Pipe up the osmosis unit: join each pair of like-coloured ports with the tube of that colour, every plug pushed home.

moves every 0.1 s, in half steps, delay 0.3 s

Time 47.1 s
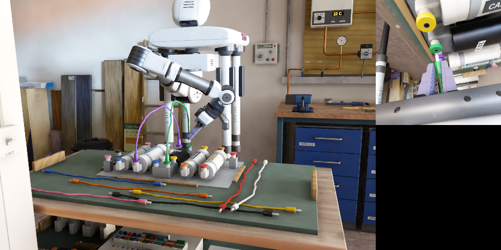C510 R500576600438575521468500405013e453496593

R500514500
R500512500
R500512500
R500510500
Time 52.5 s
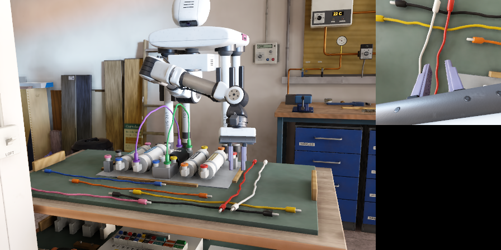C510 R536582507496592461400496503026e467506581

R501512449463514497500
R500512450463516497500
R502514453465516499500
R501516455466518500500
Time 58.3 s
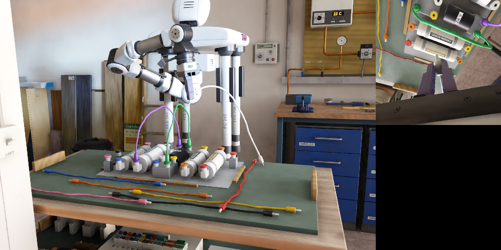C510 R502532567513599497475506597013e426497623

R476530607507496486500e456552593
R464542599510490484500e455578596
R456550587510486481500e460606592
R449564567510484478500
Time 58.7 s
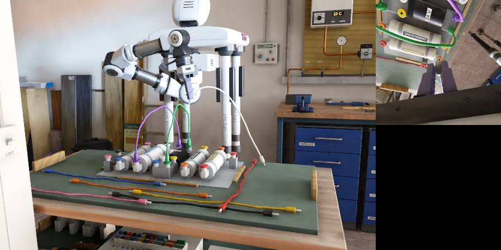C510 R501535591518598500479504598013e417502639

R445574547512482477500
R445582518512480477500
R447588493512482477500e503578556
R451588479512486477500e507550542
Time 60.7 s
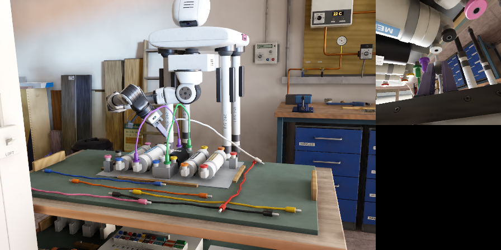C510 R475576607556578527457499590013e410548674

R500514500
R500514500
R500512500
R500508500498500501500
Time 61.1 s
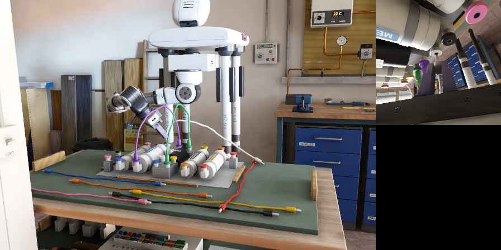C510 R474578607556578527457499590013e410549675

hold
hold
R499514498
R499522498
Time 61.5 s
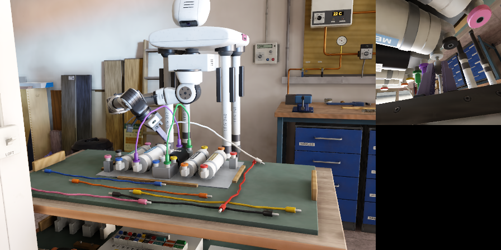C510 R474580607556578527457500590013e410550675

R499524498
R500524500
R500522500
hold
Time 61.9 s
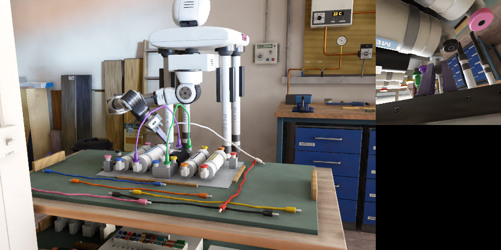C510 R474581607556578527456500590013e410551675

hold
R500508500
R500500500
R500498500
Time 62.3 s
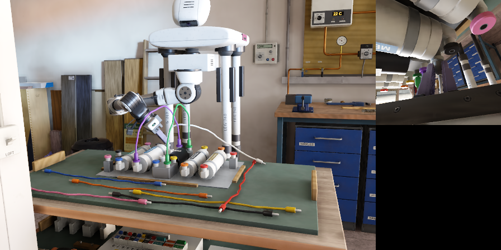C510 R474582607557578527457500590013e411552676

hold
hold
R500498500500500500513
hold
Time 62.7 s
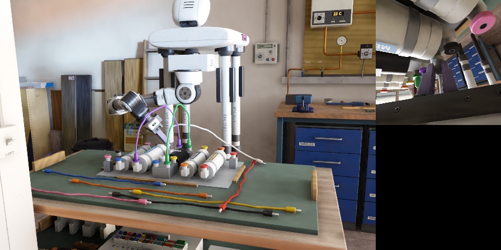C510 R474582607556578527457500590013e410551676

hold
hold
hold
hold
R490490498498494501500
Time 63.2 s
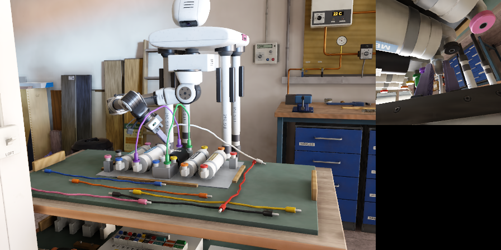C510 R474582607556579527457500590019e410551676

R475474492495484504500
R467462492494476505500e489438478
R463456497492470506500e490406482
R466454503491464508500
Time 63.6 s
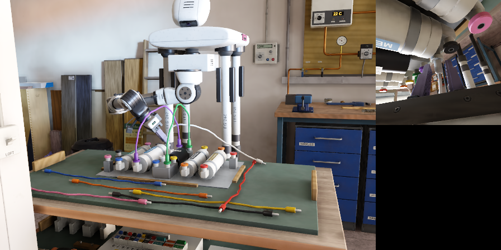C510 R473580607554579528454500589026e410550675

R471458506491464508500e502400487
R478464508491464505500e509386495
R482468510490464503500e516394500
R489470509490464503500e513430500
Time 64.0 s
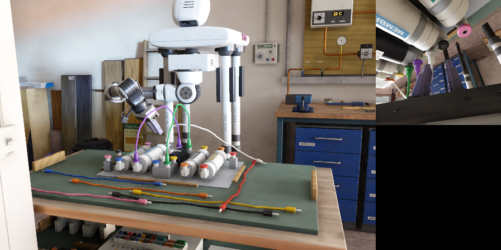C510 R466571607543584534434503575026e408536671

R492472509490464503500e507466496
R497476508488464502500e507474496
R501480507487464503500e511460501
R506482508487464503500e508468501
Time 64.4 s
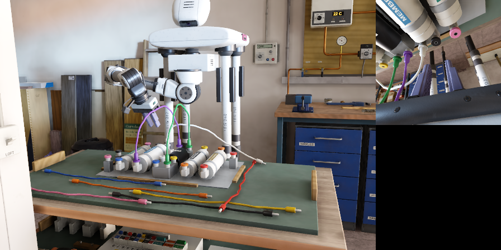C510 R462564608530588538416505555026e411514671

R514482507487464500500
R517484504486464499500
R520486504486466499500
R525488505487466498500
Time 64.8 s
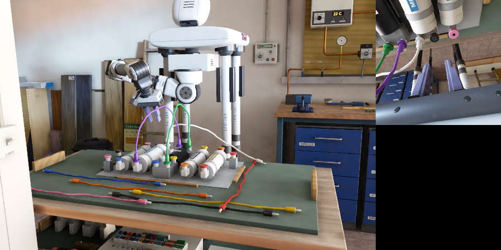C510 R463559610518592536405507529026e412508671

R532488504487466498500
R538490502486464496500
R543488501486464493500
R550488500488466492500
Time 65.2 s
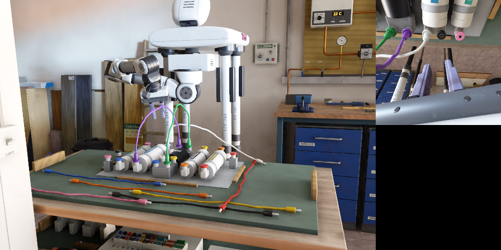C510 R468556611510595530401510503026e412509669

R557488499488466492500
R564488495488466489500
R572488492490466488500
R577490489491466487500
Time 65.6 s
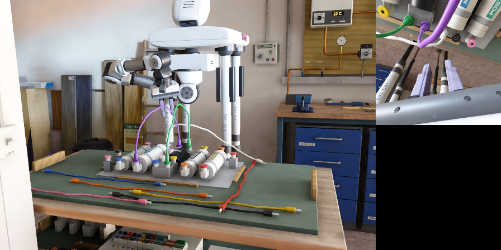C510 R478553611507597522404513475026e411511663

R583494487491466487500
R588498483491468487500
R590502479491468487500
R591510475492466488500
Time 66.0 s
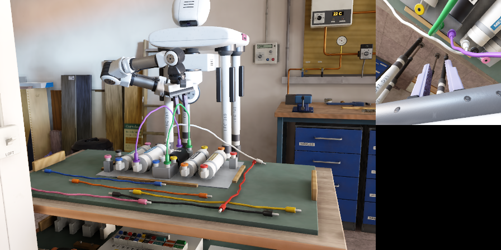C510 R494551609511598517415518450026e412510649

R589518472492466488500
R586524469492466488500
R584530466492466488500
R582538464491468489500
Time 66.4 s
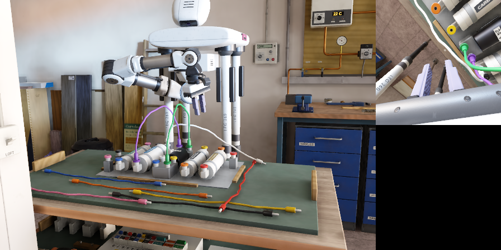C510 R514552605515598514432521430026e418508628

R578544459491468489500
R574548458491466489500
R571550457492466488500
R567554459492466488500
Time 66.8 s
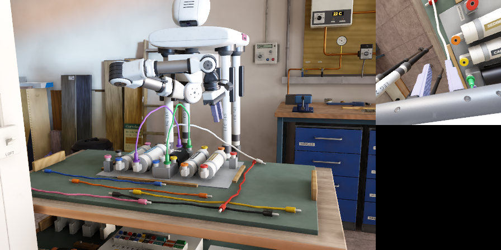C510 R532559598519597513453521414026e430510607

R564556458491468487500
R560556459491468487500
R555552463494468487500
R545546470495470488500
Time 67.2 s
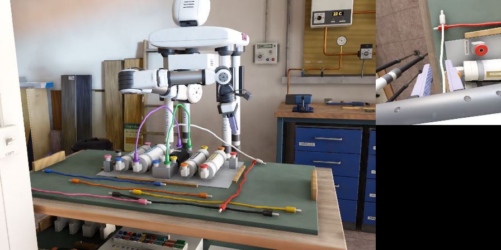C510 R547570589523596514479519404026e442517593

R533536477497476490500
R520522486499484493500
hold
R502502499
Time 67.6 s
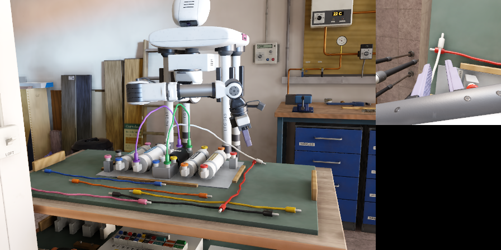C510 R558581582529594516503516401026e451528585

hold
hold
R514514504494514500500
R528530505487530498500
R529538507487536498500
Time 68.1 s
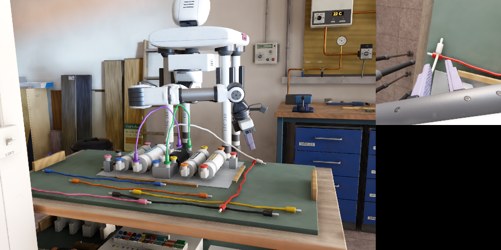C510 R560583581530594517508516402026e453531583

R525538505486536499500
R521540503486534499500e526500488
R517538501487532500500e528506487
R511530501492522499500
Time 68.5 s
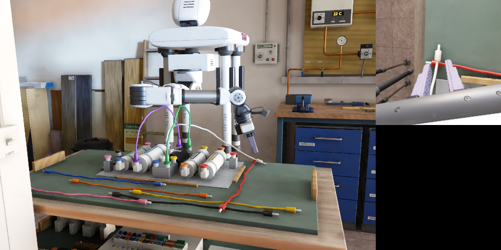C510 R564588581533594506491509401026e454530582

R506522500496512501500
R503512500498504501500
R502506499
hold
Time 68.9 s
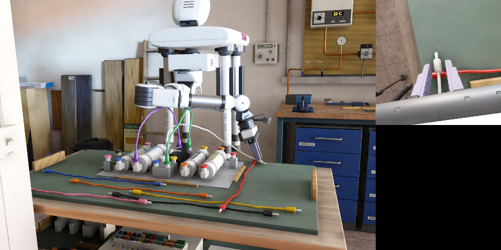C510 R568595582532594491471501404026e459530580

hold
hold
R500500500500500500474
hold
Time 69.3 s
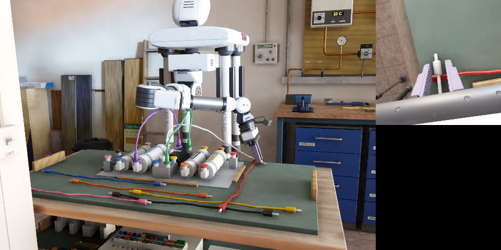C510 R569598582532594489468500405026e460531579

hold
hold
hold
hold
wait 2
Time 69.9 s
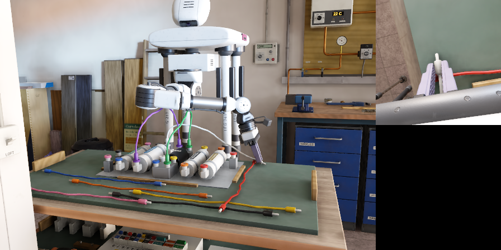C510 R569598582532594489468500405013e460531579

R490476498501508504500
R478450495502516512500
R458432491504522517500
R444424487506526519500
R435422482506530519500
R429422479506530519500
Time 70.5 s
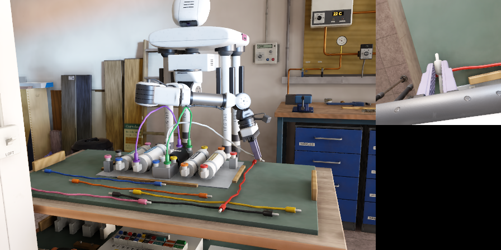C510 R566593581528595488462499407013e460527579

R427424479508530519500
R425426477511530519500
R424430475510530518500
R423432471511530517500
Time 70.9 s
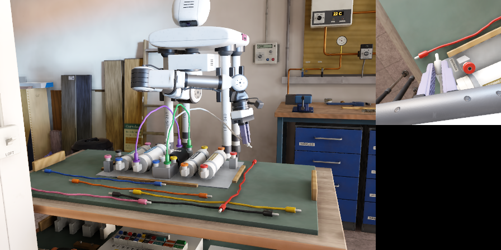C510 R553576578512598487444496417013e455513585

R423434468513530515500
R423438466516530513500
R425444461518530511500
R425450456518530509500
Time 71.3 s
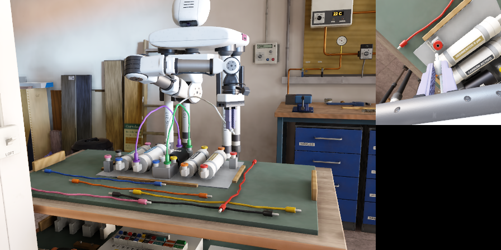C510 R537560573498600494428495431013e449503592

R424458451520530504500
R426468447520530502500
R427482442520530499500
R426496437520528496500
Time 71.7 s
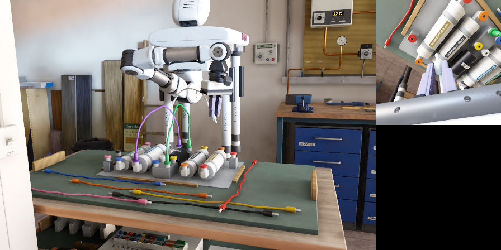C510 R520548564490599509414496449013e444498598

R424510439520528493500
R419522443518526493500
R414530452516526497500e489524499
R408536463516526500500e490510506
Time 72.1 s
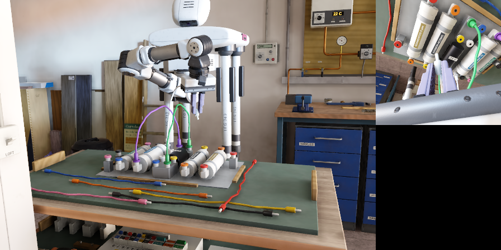C510 R504543552496597526405504469013e442500599

R405538478515528503500e485510510
R407540493515528505500e482514510
R415548512518526509500e485502513
R434552530522526510500e483502517
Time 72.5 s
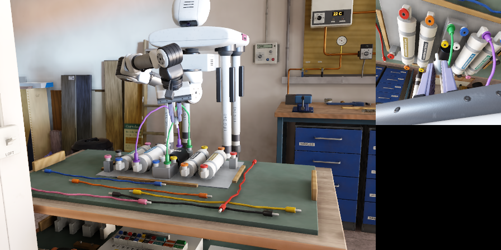C510 R486549542506592538401511489013e440505599

R470554552526524506500
R505558567529520504500
R531558571530518501500
R543552566529518497500e487518509
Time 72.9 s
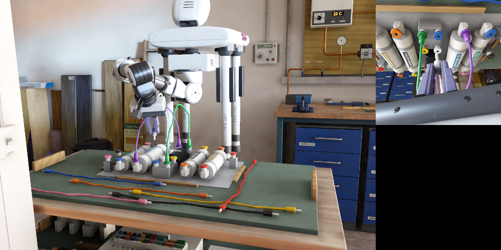C510 R468559544510586549401505511013e436507602

R533542545523516493500e497504503
R515530524516514494500
R505516509510510497500
hold
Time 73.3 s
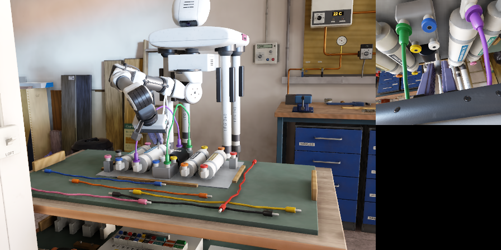C510 R472571558518574565403501526013e432512604

R500500500
hold
hold
R497506500
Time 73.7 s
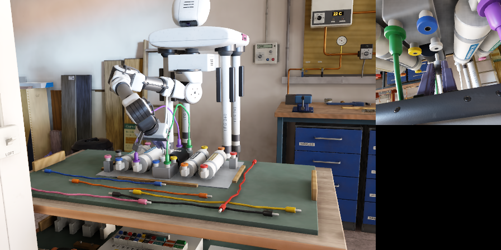C510 R474575561525568569406501533013e431514604

R496512498497500500500
R497514500
R500512500
R500514500
R500514500
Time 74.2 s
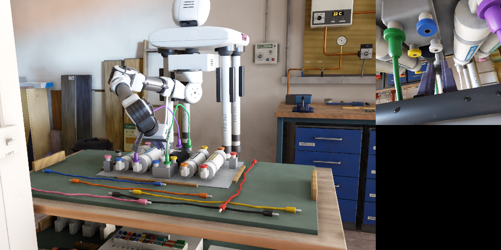C510 R474577561525568569406501533013e431514604

R500510500
hold
hold
hold
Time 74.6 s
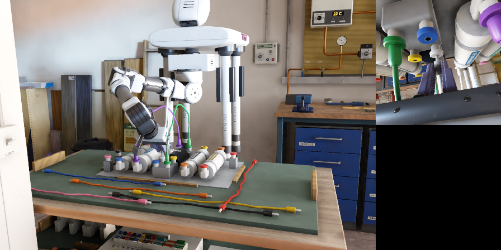C510 R474579561525569568406501533013e431516604

R500510500
R500520500
R500522500
R500526500
hold
